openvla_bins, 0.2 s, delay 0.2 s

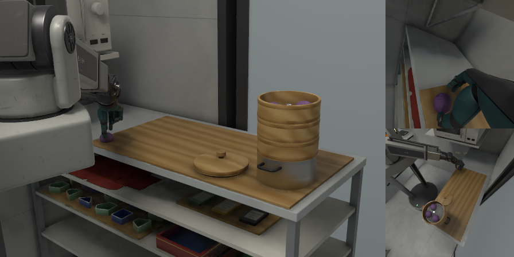R -297 7 1548, -5 93 37, -1 -37 93, 58, tips 15 11 122, 23 84 123, 6 84 123, -8 32 78, -18 33 70. Base. Camera 523, -2 -95 -31

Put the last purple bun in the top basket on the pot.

128 130 129 128 128 128 123 128 128 128 128 126 128 128 126 128 128 128 128 128 128 128 128 128 128
